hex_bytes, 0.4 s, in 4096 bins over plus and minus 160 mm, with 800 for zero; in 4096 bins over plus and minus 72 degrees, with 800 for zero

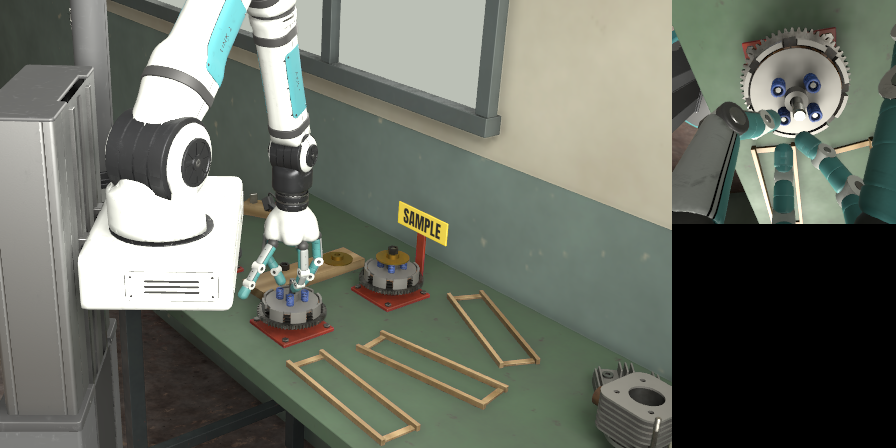R -56 792 1582, 0 100 0, 91 0 -42, 21, tips 0 -19 147, 111 -36 130, 11 15 147, -11 15 147, -112 -36 130. Base. Camera 904, 1 39 92, 100 -4 0

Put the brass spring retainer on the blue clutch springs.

7FD7FB6B7800800800DD2800800800800800800800800800800800800800800800800800800
